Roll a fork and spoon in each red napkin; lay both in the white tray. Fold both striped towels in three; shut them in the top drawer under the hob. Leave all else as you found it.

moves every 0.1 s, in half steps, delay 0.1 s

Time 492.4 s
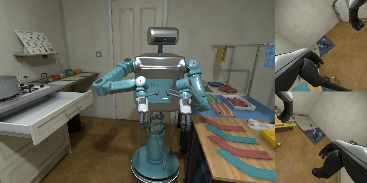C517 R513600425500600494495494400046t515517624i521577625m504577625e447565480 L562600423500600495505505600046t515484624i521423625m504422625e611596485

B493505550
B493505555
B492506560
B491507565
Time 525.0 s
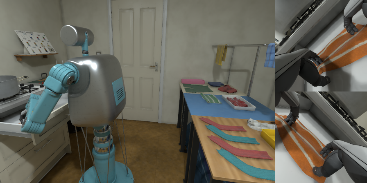C517 R315638537501600500402501518045t516524624i520584624m504583624e383583592 L307637494501600500598499483048t515483624i521420625m504419625e366601426

Rm500493500 Lm500502501
Rt500505499i500493499m500495500 Li500501500m500502501
Rt499497502i500498500 Lm500502500
Rt499494503i500500501m500499501 Lm500503500
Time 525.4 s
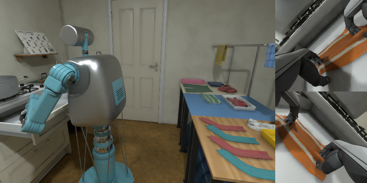C517 R315638537501600500402501518017t516540620i521570624m504574624e383583592 L307636494501600500598499483046t515483625i521423625m504421626e366601426

Rt499494502i500502501 L502506500
Lm500503500
Rt500497501
Rt500497501m500500501 L500508502
R502508500 Lm500502501
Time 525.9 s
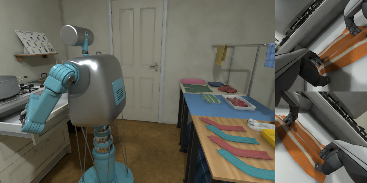C517 R315638537501600500402501518024t515533623i521570625m504573624e383582592 L307637494501600500598499483044t515483625i521424625m504423625e366601426

Rt500498501i500502501
hold
L502508500
hold
R502510502 L504510501
Lm499500500
hold
